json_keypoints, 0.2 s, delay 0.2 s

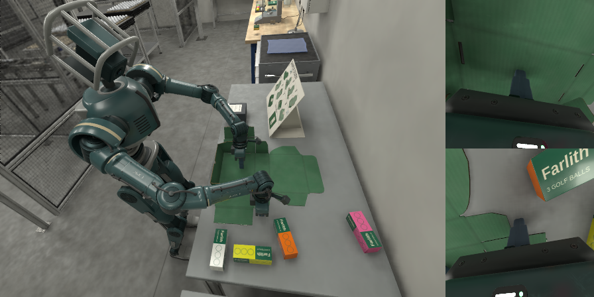R 591 -241 892, 0 -1 -100, -1 -100 1, 0. L 497 8 895, 0 -18 -98, -2 -98 18, 0. Base. Camera 572 -685 1701, -16 70 -69, 99 11 -11
{"right": {"points": [590.9, -240.0, 1012.0, 591.0, -231.2, 891.9, 590.8, -251.2, 892.1]}, "left": {"points": [497.2, 28.9, 1013.1, 497.1, -2.0, 896.8, 497.6, 17.7, 893.3]}, "base": [0.0, 0.0, 0.000]}

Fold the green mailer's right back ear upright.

{"right": {"points": [591.7, -226.2, 1007.1, 591.1, -216.1, 887.1, 590.9, -236.1, 887.1]}, "left": {"points": [498.0, 28.7, 1001.2, 497.1, -2.1, 884.7, 497.5, 17.6, 881.2]}}
